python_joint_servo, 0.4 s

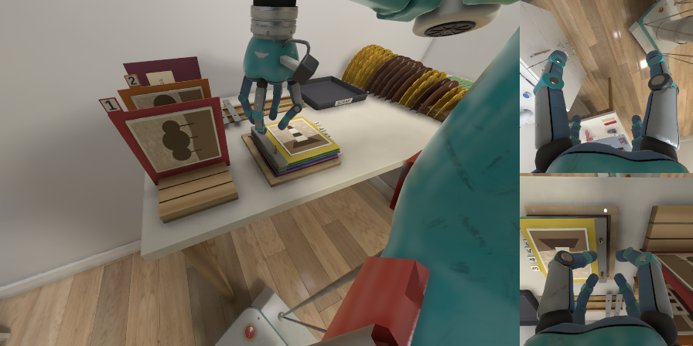R joints 33 60 -38 130 69 -100 42, 332 -278 80, 1 2 -100, 92 39 1, 40, tips 0 -26 123, 27 0 123, 0 26 123, -27 0 123. L joints 81 105 -58 110 -67 103 -62, 343 467 347, 0 1 -100, 0 -100 -1, 126, tips 0 73 123, 73 0 123, 0 -73 123, -73 0 123. Torso joints 474. Base. Head -45 46. Camera 133 -57 246, 49 -49 -72, -71 -71 0
right.servo_j([0.578, 1.045, -0.670, 2.272, 1.205, -1.748, 0.727])
right.gripper.move(0.040)
right.move_thumb(0.000, -0.026, 0.123)
right.move_index(0.027, 0.000, 0.123)
right.move_middle(0.000, 0.026, 0.123)
right.move_ring(-0.027, 0.000, 0.123)
left.servo_j([1.406, 1.829, -1.017, 1.911, -1.173, 1.800, -1.083])
left.gripper.move(0.126)
left.move_thumb(0.000, 0.073, 0.123)
left.move_index(0.073, 0.000, 0.123)
left.move_middle(0.000, -0.073, 0.123)
left.move_ring(-0.073, 0.000, 0.123)
torso.move(0.474)
base.move(0.000, 0.000, 0.000)
head.move(-0.786, 0.802)

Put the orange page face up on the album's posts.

right.servo_j([0.948, 1.044, -0.758, 2.135, 1.441, -1.741, 0.785])
right.gripper.move(0.039)
right.move_thumb(0.000, -0.027, 0.123)
right.move_index(0.026, 0.000, 0.124)
right.move_middle(0.000, 0.026, 0.124)
left.servo_j([1.405, 1.829, -1.018, 1.911, -1.173, 1.798, -1.083])
head.move(-0.784, 0.801)
